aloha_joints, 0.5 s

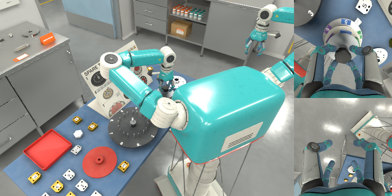R joints 27 138 -12 122 -42 81 111, 277 -410 269, 0 0 -100, 0 100 0, 71, tips 0 -42 123, 42 0 123, 0 42 123, -42 0 123. L joints 99 50 -78 123 -78 83 119, 339 110 133, 1 0 -100, 90 43 0, 45, tips 0 30 124, 29 0 123, 0 -29 123, -29 0 123. Torso joints 408. Base. Camera -421 544 908, 66 -28 -70, -40 -91 -2
[1.728, 0.867, -1.357, 2.154, -1.354, 1.440, 2.077, 0.36, 0.000, 0.030, 0.124, 0.029, 0.000, 0.123, 0.000, -0.029, 0.123, -0.029, 0.000, 0.123, 0.463, 2.415, -0.201, 2.136, -0.728, 1.419, 1.935, 0.56, 0.000, -0.042, 0.123, 0.042, 0.000, 0.123, 0.000, 0.042, 0.123, -0.042, 0.000, 0.123, 0.408, 0.000, 0.000, 0.000]

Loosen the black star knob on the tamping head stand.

[1.665, 0.853, -1.285, 2.155, -1.380, 1.499, 0.976, 0.39, 0.000, 0.032, 0.123, 0.032, 0.000, 0.123, 0.000, -0.032, 0.123, -0.032, 0.000, 0.123, 0.463, 2.415, -0.200, 2.135, -0.728, 1.420, 1.935, 0.56, 0.000, -0.042, 0.123, 0.042, 0.000, 0.124, 0.000, 0.042, 0.124, -0.042, 0.000, 0.124, 0.408, 0.000, 0.000, 0.000]
